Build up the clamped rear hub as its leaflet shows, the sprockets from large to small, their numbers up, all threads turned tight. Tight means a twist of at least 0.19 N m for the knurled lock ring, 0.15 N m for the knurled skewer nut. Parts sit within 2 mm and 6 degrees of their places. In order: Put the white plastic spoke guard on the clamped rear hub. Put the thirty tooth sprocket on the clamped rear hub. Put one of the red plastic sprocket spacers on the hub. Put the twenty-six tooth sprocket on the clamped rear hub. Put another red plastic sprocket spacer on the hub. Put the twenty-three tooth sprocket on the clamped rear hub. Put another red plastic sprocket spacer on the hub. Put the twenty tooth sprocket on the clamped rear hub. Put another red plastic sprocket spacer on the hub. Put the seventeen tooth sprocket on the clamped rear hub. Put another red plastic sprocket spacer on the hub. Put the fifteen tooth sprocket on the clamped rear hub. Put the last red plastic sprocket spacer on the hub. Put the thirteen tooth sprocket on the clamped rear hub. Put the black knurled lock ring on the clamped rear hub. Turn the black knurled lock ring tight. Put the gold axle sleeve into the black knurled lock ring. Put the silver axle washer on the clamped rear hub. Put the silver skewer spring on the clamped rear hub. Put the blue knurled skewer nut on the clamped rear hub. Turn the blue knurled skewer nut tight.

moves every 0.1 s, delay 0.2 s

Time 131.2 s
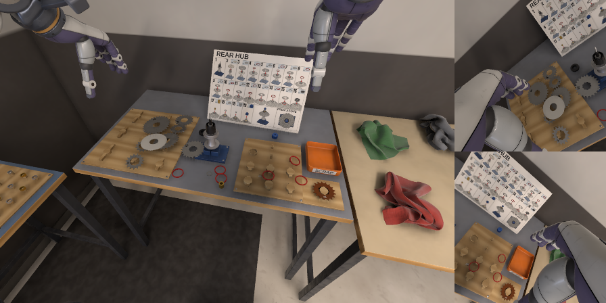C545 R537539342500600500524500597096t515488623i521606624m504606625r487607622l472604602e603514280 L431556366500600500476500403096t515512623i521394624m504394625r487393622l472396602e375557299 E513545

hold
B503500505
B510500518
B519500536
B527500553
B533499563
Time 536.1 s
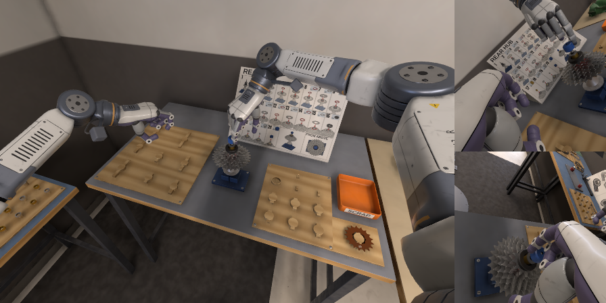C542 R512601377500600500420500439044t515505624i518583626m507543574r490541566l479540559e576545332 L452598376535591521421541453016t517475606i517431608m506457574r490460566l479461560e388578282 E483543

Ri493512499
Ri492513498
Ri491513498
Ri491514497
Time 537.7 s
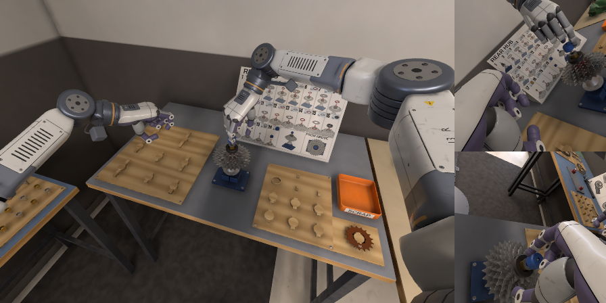C542 R509600376501600499421500438027t515516624i519573625m507543574r490541566l479540559e575543333 L452598376535591521422541453016t517475606i517431608m506457574r490460566l479461560e388578282 E483543

Rt502525493i503469491m500500497r500500497l500500498
Rt499503500i499497500m500500501r500499500l500499501
Rt500506499i501494499m499500500r500500499l500499500
Rt501511497i502488496m500500497r500500497l500500498
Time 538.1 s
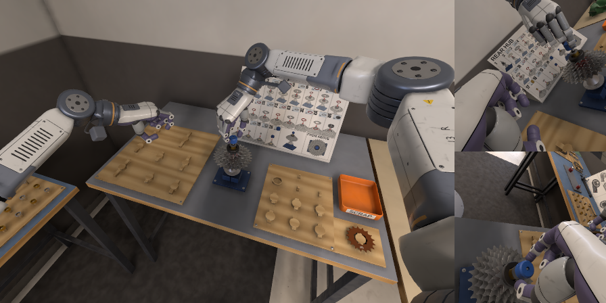C543 R504600374500600500420500440016t516524624i516567624m507543573r490541565l479540559e575543332 L452598376535591521422541453016t517475606i517431608m506457574r490460566l479461560e389578281 E483543

R501501500t501509498i502490497m500500497r500500497l501501497
Rt500506499i501491498m500500497r500500497
Rt499502500i500495499m500500497r500500497l501501498
Rt499500500i500497500m500500497l500500498
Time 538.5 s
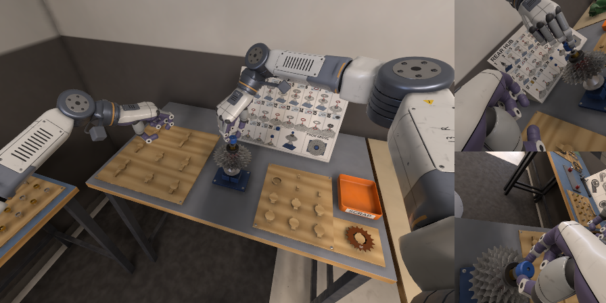C543 R504600374500600500420500440008t516531623i516565624m506543570r490540562l479540556e575543332 L452598376535591521422541453016t517475606i517431608m506457574r490460566l479461560e389578281 E483543

Rt500499501i500498500m500500497r500501497l500500498
Rt501502500i501495499m500501498r500501499l500501499
R499501501t501510497i502487496m500501499
R499500502500501500500t502519494i503479493m500501499r499501499l500501499
R499500501500503500500t501517494m500501498l500501498
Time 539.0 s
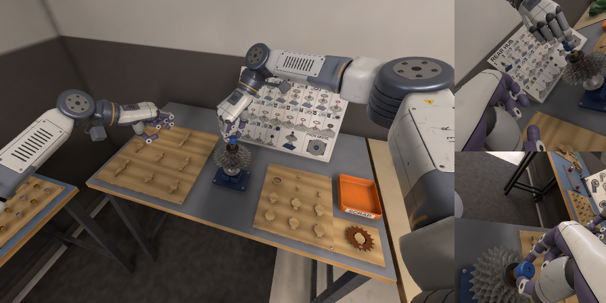C543 R504600374500600500420500440010t515530624i515566625m506544566r490541559l479540554e575543332 L452598376535591521422541453016t517475606i517431608m506457574r490460566l479461560e389578281 E483543

R499500501500506500500t500513496i502485496r500501498
R500500501500515500500m500500498r500501498
R500500501500524500500t499508498i501491498m500500498l500500499
R500500501500528500500t500511497i501488497r500501499e524490490
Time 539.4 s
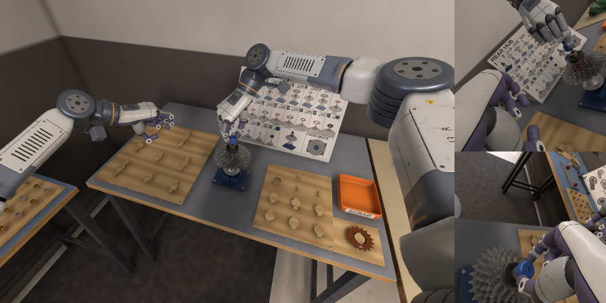C543 R504600374500600500418500443009t516531623i515564624m506545564r490542558l478542552e575543332 L452598376535591521422541453016t517475606i517431608m506457574r490460566l479461560e389578281 E483543

R500500502500528500500t503513496i502486496
R500500502500529500500t504516495i502484494
R500500502501529500500t506518494i503482493
R501500502501529501500t507520493i503481493e516485489
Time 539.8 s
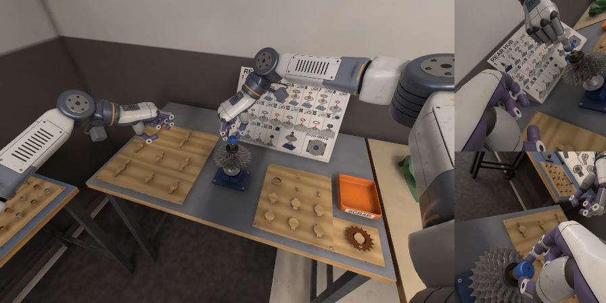C543 R504600374501600499403500475008t513531623i516564625m506545562r490543556l478542551e584540329 L452598376535591521422541453016t517475606i517431608m506457574r490460566l479461560e389578282 E483543

R501500502501527501500
R501500502500521500500t509520493
R501500502500514500500t511520493i500481493
R500500501500497500500
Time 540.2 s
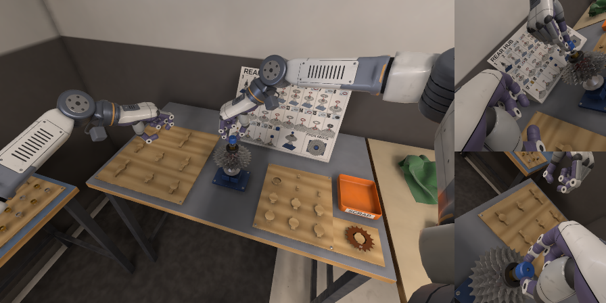C543 R504600374500600500401500513007t510532623i519563624m506545562r490543556l478542551e590535324 L452598376535591521422541453016t517475606i517431608m506457574r490460566l479461560e389578282 E483543

Rt513520493
hold
hold
Rt513521493i502482493
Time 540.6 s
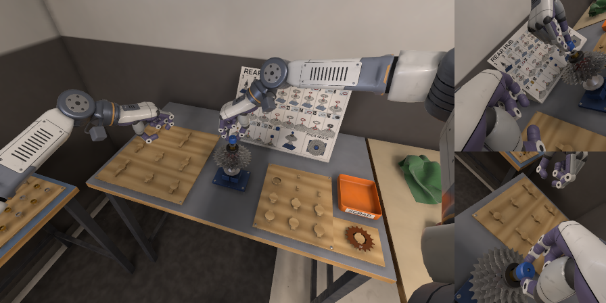C543 R504600374500600499401500517008t510531623i517563624m506545562r490543556l478542551e591535324 L452598376535591521422541453016t517475606i517431608m506457574r490460566l479461560e389578282 E483543

Rt510515496i501487496
Rt503504499i500496499
Rt500499500i500501500
Rt500497500i500503500
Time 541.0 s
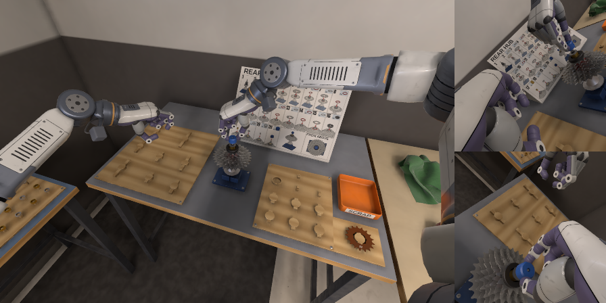C543 R504600374500600500401500516008t510531623i517563625m506545562r490543556l478542551e591535324 L452598376535591521422541453016t517475606i517431608m506457574r490460566l479461560e389578282 E483543

Rt501497500i500503500
hold
hold
Rt500499500
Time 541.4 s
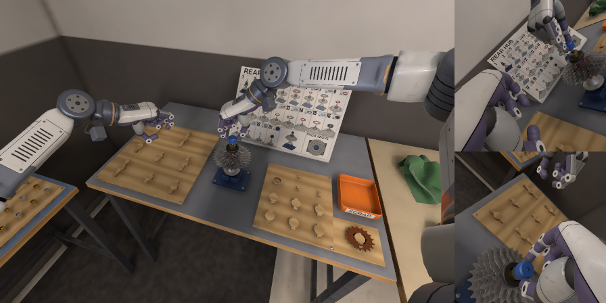C543 R504600374500600500401500517012t510528623i517566625m506545562r490543556l478542551e591535324 L452598376535591521422541453016t517475606i517431608m506457574r490460566l479461560e389578281 E483543

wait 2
R500493499t502491501i499508501m500499505r500499502l501498502
R503484498500501500500t503483501i499516501m500499506r500498506l501497503
R513475491500505500500t504484501i499515500m500501507r500499504l500498505e516485486
R525470483500511500500m500500506r500499503e528481476
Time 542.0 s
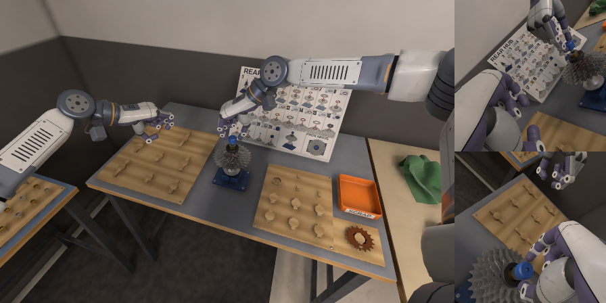C543 R504599374500600500401500517017t511525623i516569625m506544563r490543557l478541551e591534323 L452598376535591521422541453016t517475606i517431608m506457574r490460566l479461560e389578281 E483543

R535470477500514500500m500500505r500500502l500500502
R539472475500515500500m500499504l501500502e542497466
R540478474500516500500r500500502e543506464
R540484474500516500500r500500502l501500502e542517463
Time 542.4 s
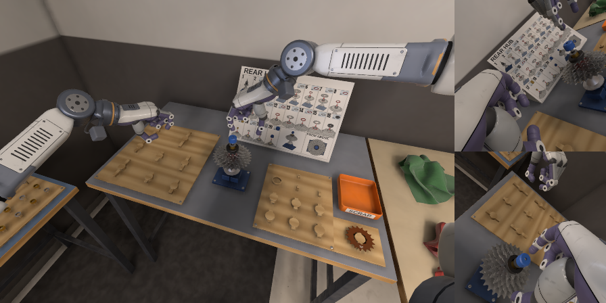C543 R514587367500600500405500531040t514509624i516584625m506544573r490541562l478539556e601528315 L452598376535591521422541453016t517475606i517431608m506457574r490460566l479461560e389578281 E483543

R542490473499517500500r500500502l500500502e540524461
R544494472499518500500r500500502
R545497471500517499500
R545500471500516499500r500499501
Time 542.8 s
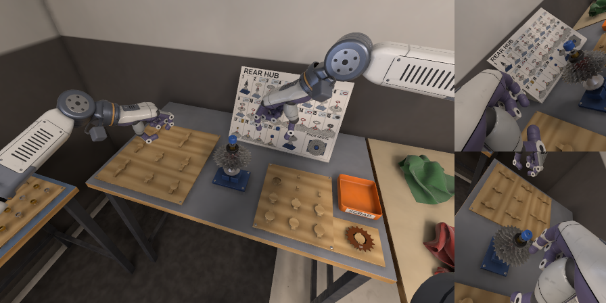C543 R531581356499600500415499552040t515509624i515584625m506544574r490541564l479539559e618534299 L452598376535591521422541453016t517475606i517431608m506457574r490460566l479461560e389578281 E483543

R544500472499516500500
R544500472499516500500
R545500471499516499500
R542501473500515499500
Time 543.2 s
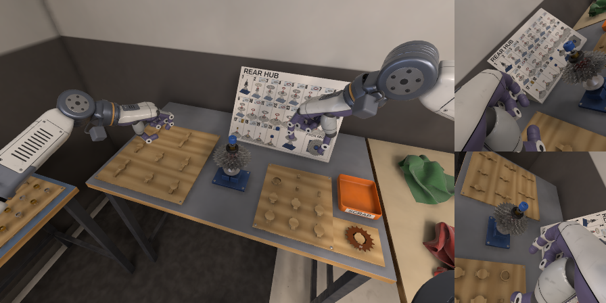C543 R548581344499600500429499571040t515509624i515584625m506544574r490540566l479539559e630550282 L452598376535591521422541453016t517475606i517431608m506457574r490460566l479461560e389578281 E483543

R527500482500510499500
R511500493e500514492
hold
hold
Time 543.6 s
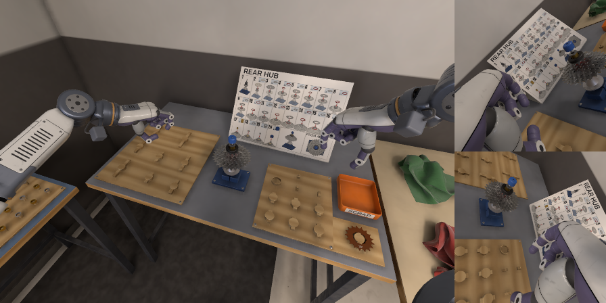C542 R562581335499600501443499582040t515509624i515584625m506544574r490540566l479539559e633567266 L452598376535591521422541453016t517475606i517431608m506457574r490460566l479461560e389578282 E483543

hold
hold
hold
hold
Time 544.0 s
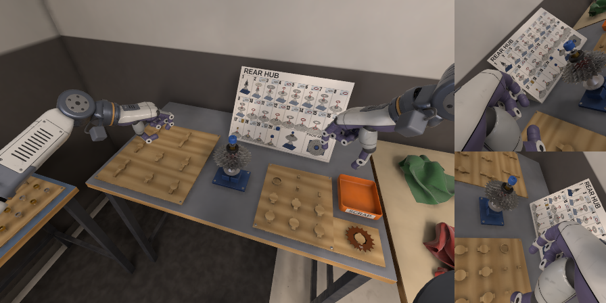C543 R562581335500600501443500582040t515509624i515584625m506544574r490540566l479539559e633568266 L452598376535591521422541453016t517475606i517431608m506457574r490460566l479461560e389578281 E483543

hold
hold
hold
hold
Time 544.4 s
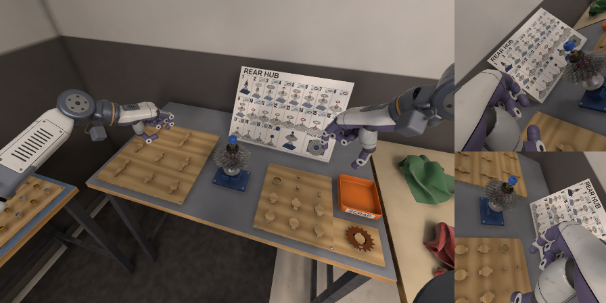C543 R562581335500600501443500582040t515509624i515584625m506544574r490540566l479539559e633568266 L452598376535591521422541453016t517475606i517431608m506457574r490460566l479461560e389578281 E483543

hold
hold
hold
hold
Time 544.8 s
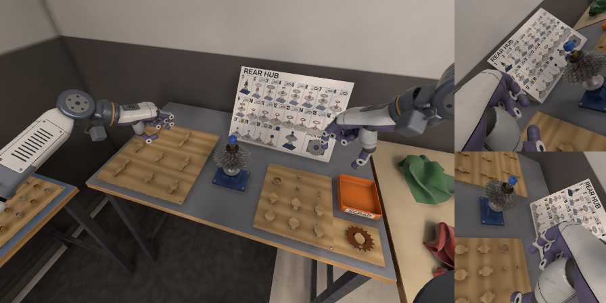C543 R562581335500600501442500582040t515509624i515584625m506544574r490540566l479539559e633568267 L452598376535591521422541453016t517475606i517431608m506457574r490460566l479461560e389578281 E483543

hold
hold
hold
hold
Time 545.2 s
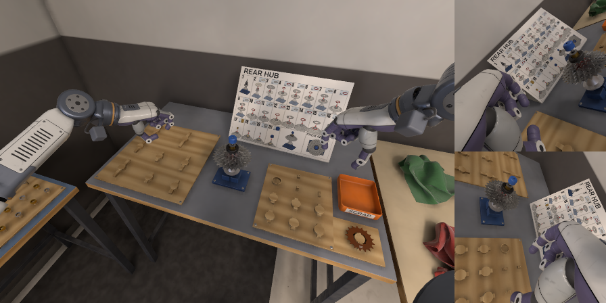C543 R562581335500600501442500582040t515509624i515584625m506544574r490540566l479539559e633568266 L452598376535591521422541453016t517475606i517431608m506457574r490460566l479461560e389578281 E483543

done
